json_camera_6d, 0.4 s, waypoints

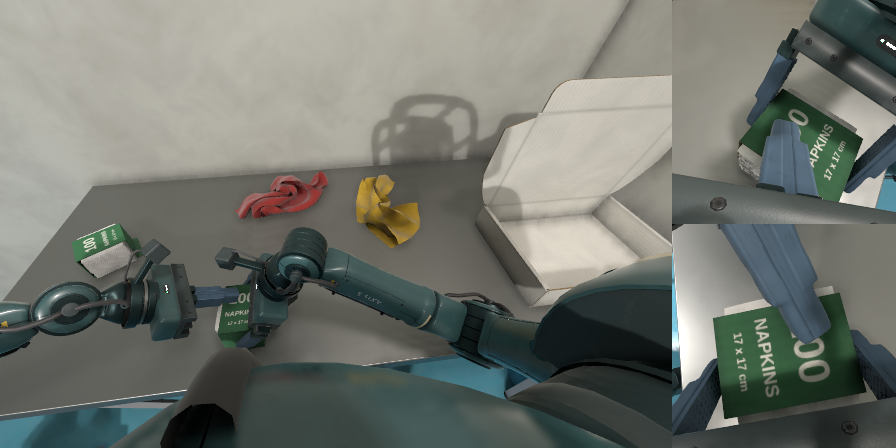R -165 163 504, -57 58 59, -13 -77 63, 100. L -189 127 489, 69 12 71, 51 62 -60, 0. Base. Camera 1316, 0 -69 -72
{"right": {"position": [-0.165, 0.163, 0.504], "rotation": [-0.812, -0.284, -0.510, -0.127, -0.766, 0.630], "gripper": 0.100}, "left": {"position": [-0.189, 0.127, 0.489], "rotation": [0.509, -0.779, -0.366, 0.513, 0.616, -0.598], "gripper": 0.000}, "base": [0.000, 0.000, 0.000]}

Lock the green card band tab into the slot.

{"right": {"position": [-0.165, 0.162, 0.506], "rotation": [-0.811, -0.284, -0.511, -0.129, -0.766, 0.630], "gripper": 0.095}, "left": {"position": [-0.189, 0.132, 0.493], "rotation": [0.512, -0.780, -0.358, 0.512, 0.613, -0.602], "gripper": 0.000}, "base": [0.000, 0.000, 0.000]}
